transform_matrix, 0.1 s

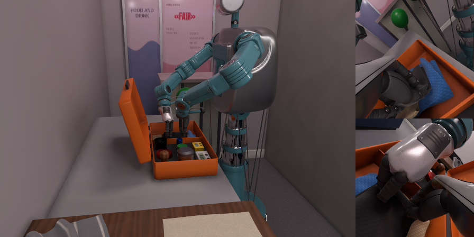R 418 201 859, -1 0 -100, 0 100 0, 0, tips 15 36 125, 22 51 126, 4 52 126. L 345 200 858, 0 0 -100, 0 100 0, 1, tips 15 -35 125, 21 -51 126, 5 -51 126. Base. Camera 543 1402 1340, -13 -94 -31, -99 14 0
right matrix: -1.000 0.002 -0.005 0.418 0.002 1.000 0.003 0.201 0.005 0.003 -1.000 0.859; gripper: 0.000; thumb: 0.015 0.036 0.125; index: 0.022 0.051 0.126; middle: 0.004 0.052 0.126
left matrix: -1.000 -0.001 -0.003 0.345 -0.001 1.000 -0.001 0.200 0.003 -0.001 -1.000 0.858; gripper: 0.001; thumb: 0.015 -0.035 0.125; index: 0.021 -0.051 0.126; middle: 0.005 -0.051 0.126
base: 0.000 0.000 0.000

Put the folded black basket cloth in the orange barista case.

right matrix: -1.000 0.002 -0.002 0.419 0.002 1.000 0.004 0.204 0.002 0.004 -1.000 0.858; thumb: 0.016 0.052 0.121; index: 0.021 0.041 0.123; middle: 0.004 0.047 0.124
left matrix: -1.000 -0.001 -0.004 0.344 -0.001 1.000 0.000 0.203 0.004 0.000 -1.000 0.857; gripper: 0.000; thumb: 0.016 -0.051 0.120; index: 0.020 -0.041 0.122; middle: 0.005 -0.046 0.123
